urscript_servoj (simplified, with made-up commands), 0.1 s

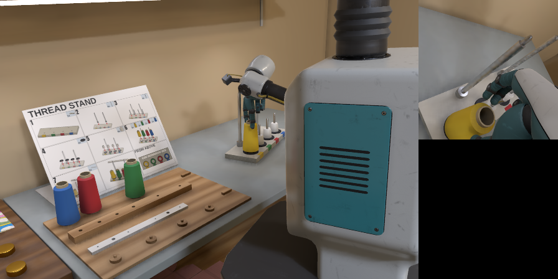R joints 20 60 91 30 -85 52, 456 -626 132, 0 0 -100, 57 -82 0, 54, tips 15 12 124, 24 81 125, 6 81 126, -10 40 66, -21 39 60. Torso joints 332. Base. Camera -82 506 523, 50 -80 -34, -85 -52 -5
servoj([0.3425, 1.0536, 1.5870, 0.5305, -1.4909, 0.9133])
rq_move(111)
set_thumb([0.015, 0.012, 0.124])
set_index([0.024, 0.081, 0.125])
set_middle([0.006, 0.081, 0.126])
set_ring([-0.010, 0.040, 0.066])
set_little([-0.021, 0.039, 0.060])
set_torso([0.332])
set_base([0.000, 0.000, 0.0000])

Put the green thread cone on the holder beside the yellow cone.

servoj([0.3778, 1.0719, 1.6048, 0.5503, -1.5367, 0.9049])
rq_move(101)
set_thumb([0.015, 0.009, 0.124])
set_index([0.024, 0.084, 0.125])
set_middle([0.006, 0.084, 0.125])
set_ring([-0.010, 0.040, 0.065])
